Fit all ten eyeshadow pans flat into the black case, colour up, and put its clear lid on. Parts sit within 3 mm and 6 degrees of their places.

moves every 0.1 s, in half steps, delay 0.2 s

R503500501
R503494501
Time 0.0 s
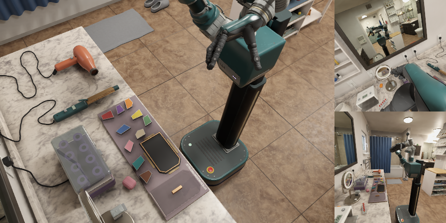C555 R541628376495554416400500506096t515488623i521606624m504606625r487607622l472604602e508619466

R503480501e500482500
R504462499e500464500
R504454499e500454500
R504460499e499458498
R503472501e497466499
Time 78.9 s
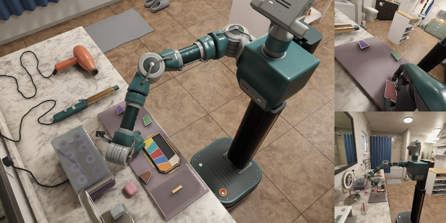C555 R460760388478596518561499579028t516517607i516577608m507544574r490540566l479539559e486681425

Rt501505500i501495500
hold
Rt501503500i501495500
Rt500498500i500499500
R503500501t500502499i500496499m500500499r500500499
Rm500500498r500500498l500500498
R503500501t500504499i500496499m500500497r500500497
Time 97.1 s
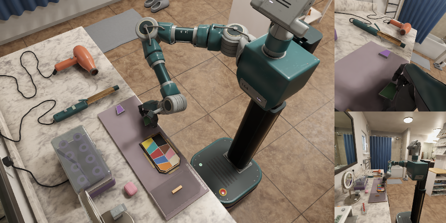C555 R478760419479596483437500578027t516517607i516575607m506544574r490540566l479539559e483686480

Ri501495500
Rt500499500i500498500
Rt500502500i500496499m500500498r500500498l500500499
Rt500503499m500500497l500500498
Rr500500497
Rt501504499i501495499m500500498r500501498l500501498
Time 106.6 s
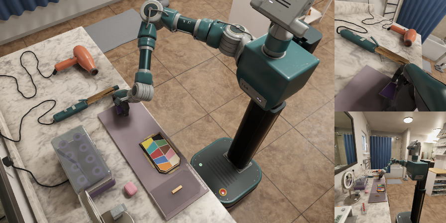C555 R446760435478596483440500580025t516519607i516574608m506544574r490540566l478539559e488676494

Rt500502499i501496498m500500499r500500499
Rm500500498r500500498l500500498
Rt500504499i501496499m500500497r500500497
Rt500505499i500495499m500500497l501501498
Rt500505499r500501498l501501498
Rt501506498i501494498m500500498r500501498
R503498501t500507498i501493498m500500498r500501498l500500498
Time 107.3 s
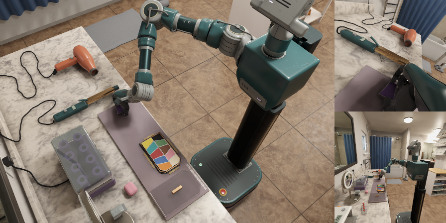C555 R446760435478596483440500580023t516520607i517572608m506544571r490540563l479540557e488676494

R503488501
R504476499500498500500t500508498i501492498m500500498r500500498
R505462497t500509497i501490497l500500499
R510454493500492500500
R528458477498474501500t501510497i502489496m500500498r500501498l500501499
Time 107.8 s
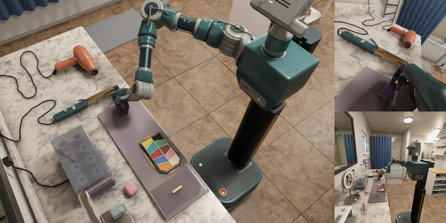C555 R447756435478596483439500579022t516520607i517572608m506544568r490541560l478540555e489675495

R547470462499456503500
R558484453499444503500t501512496i502488495l501501499
R560494449500442500500
R560498449498440501500t500513496i502487495m500501498r500501499l500500498
R560500449498440501500e511500517
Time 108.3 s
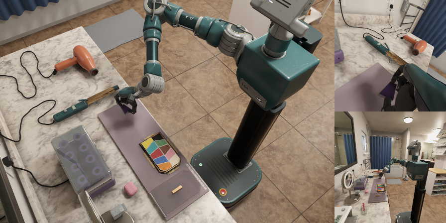C555 R456749427484596476417500556022t517520607i517572608m506544566r490542558l478541553e491673500

R560500449498440501500t501514495i503485494r500501498
R560498446498440501500t500513496i502487495m500500499l500501499e509508513
R561500448500440500500t501514495i502486494e508512516
R560498449499442498500t501515495i502485494m500500499
R559498447497442499500
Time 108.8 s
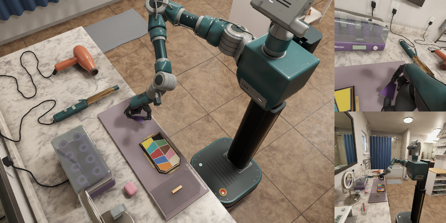C555 R473749412499596471400499500023t517520607i517572608m506545564r490543557l478542551e493675503

R559502447497440499500e501512502
R558508450500442500500e496514498
R553514453499448498500e491508487
R536518467497464499500
R518520484497482499500
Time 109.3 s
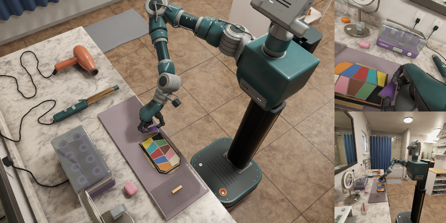C555 R487750400513595473411500455023t517520607i517572608m506545563r490543556l478542551e493676502

R509514496t500513496i502487495r500500499
R504506499500500500500t500508497i502491496
Rt499507498i501492497
R502498499
hold
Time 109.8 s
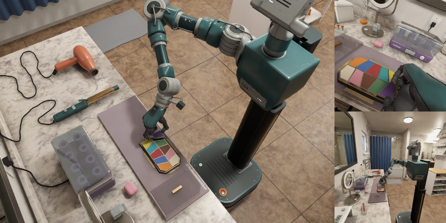C555 R490754397517595474417499444023t517520607i517572608m506545563r490543556l478542551e491678500

R502502499
R502508499501500502500
R502510499
R502510499
R501508497e503516505
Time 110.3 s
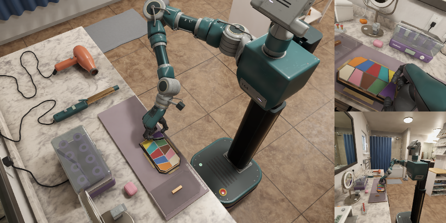C555 R490755397516595474417499444023t516520607i517572608m506545563r490543556l478542551e491678499

R501508497
R502508499
R502508499
hold
R503502501t500505498i501494498
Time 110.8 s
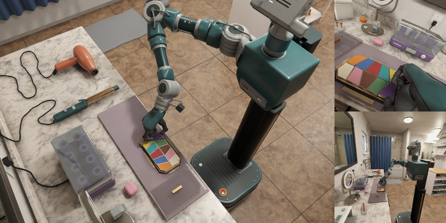C555 R490757396516595474417499444023t516520607i517572608m506545563r490543556l478542551e491681499

Rt500502499i500498499
Rt500499500i500501500
Rt500498500
Rt500497500i500502500
Rt499497500i499503500
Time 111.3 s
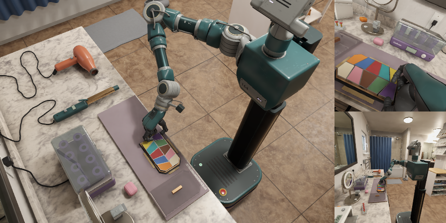C555 R490758397516595474417499444024t516520607i517572608m506545563r490543556l478542551e491681499

Rt499496500i499506500
Rt499498500i499506500
Rt500499500
hold
hold
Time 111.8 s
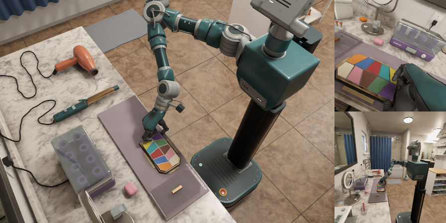C555 R490758397516595474417499444031t515515607i516578608m506545563r490543556l478542551e491681499

hold
R502490499
R503476501
R504462499m500499503r500498502l500499502
R504456499i500499500m500499507r500499504l500499503
R503466498m500498507r500497505l501498505
R502480499t500501500m500500506r500499506l501499503
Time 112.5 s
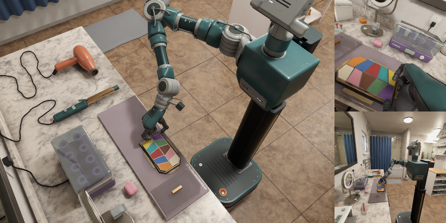C555 R490754397516595474417499445031t515515607i516579608m506544564r490543556l478542551e491679500

Ri500499500m500500505l501498503
R502496499r500500504l501499503
Rt501500500
Rr500500502
Rl500500501
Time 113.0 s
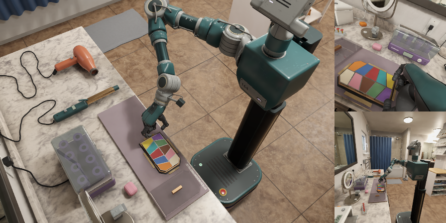C555 R490749397516595474417499445029t515516607i516578608m506543574r490540564l479539558e492677501

Rt501499503i500503505m500500504
Rt502491512i502512514m499502521
Rt501482516i505522516m499522542
Rt496477512i506523510m500555545
Rt498482505i505511503m501554529l500500501
Rt500489500i504503500m501541509
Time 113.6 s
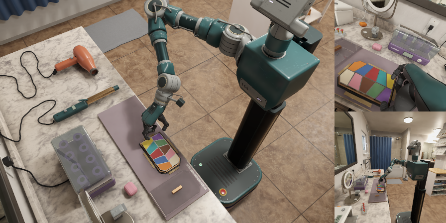C555 R490749397516595474417499445056t518503621i519597624m505553607r490540566l479539559e492677501

Rt500495499i502502500m501518500
hold
hold
R506492494501506502500t500501500i500499500
R509486485501512502500t500505501i500495501m500498500
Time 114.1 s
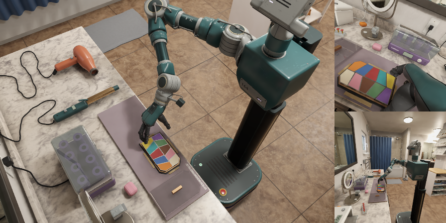C555 R490749397516595474417499444096t515488623i523606624m506605626r490540566l479539560e492677501

R515488464504526502500m500495500
R522496445508542505500t500506501i500494501
R526498430509552503500t500506501i500494501m500495500e445506350
R527498428509554503500t500507500i500495500m500493500e458506334
R528498429511554502500i500496500m500495500
